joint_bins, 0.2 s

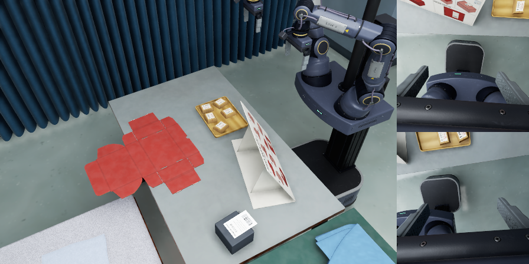R joints -4 3 1 76 -20 102 1, 385 -312 1249, 0 0 -100, 0 -100 0, 110. L joints -26 19 21 73 -21 103 45, 375 47 1257, 0 0 -100, 0 -100 0, 110. Torso joints 541. Base. Camera 1189 1061 2132, -23 -66 -72, -92 38 -6

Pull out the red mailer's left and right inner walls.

128 128 128 128 128 128 128 255 128 128 128 128 128 128 128 255 128 137 80 130
